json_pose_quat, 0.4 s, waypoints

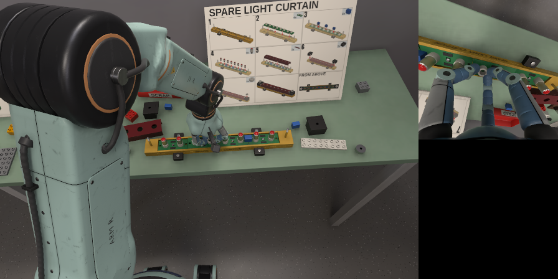R 398 -150 41, 8 4 -100, 23 97 6, 9, tips 0 -26 146, 6 2 147, -6 2 148. Base. Camera -29 -196 722, 53 5 -85, -3 -100 -7
{"arm": {"position": [0.398, -0.150, 0.041], "rotation": [0.039, 0.117, 0.992, 0.026], "gripper": 0.009, "thumb": [0.000, -0.026, 0.146], "index": [0.006, 0.002, 0.147], "middle": [-0.006, 0.002, 0.148]}, "base": [0.000, 0.000, 0.000]}

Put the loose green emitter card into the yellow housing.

{"arm": {"position": [0.400, -0.150, 0.040], "rotation": [0.000, 0.119, 0.993, 0.020], "gripper": 0.006, "thumb": [0.000, -0.019, 0.143], "index": [-0.006, -0.003, 0.140], "middle": [0.006, -0.004, 0.140]}}
